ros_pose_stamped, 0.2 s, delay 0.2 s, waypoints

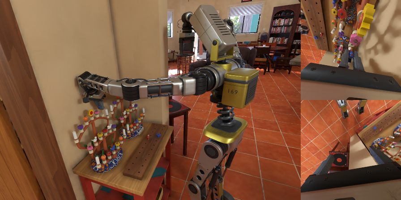R 327 -97 1329, 0 0 -100, 0 100 0, 110. L 526 487 1064, 14 -31 -94, 91 42 0, 14. Base. Camera -334 864 1456, 68 -62 -38, -69 -72 -6
right_pose: {position: {x: 0.3272, y: -0.0973, z: 1.3288}, orientation: {x: 0.000, y: 1.000, z: 0.000, w: 0.000}}
right_gripper: {position: 0.1100}
left_pose: {position: {x: 0.5258, y: 0.4868, z: 1.0636}, orientation: {x: 0.529, y: 0.831, z: -0.093, w: 0.145}}
left_gripper: {position: 0.0143}
base: {forward: 0.0000, left: 0.0000, turn_left: 0.000}

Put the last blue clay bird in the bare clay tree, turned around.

right_pose: {position: {x: 0.3271, y: -0.0976, z: 1.3291}, orientation: {x: 0.000, y: 1.000, z: 0.000, w: 0.000}}
left_pose: {position: {x: 0.5256, y: 0.4877, z: 1.0474}, orientation: {x: 0.521, y: 0.835, z: -0.093, w: 0.148}}
left_gripper: {position: 0.0117}
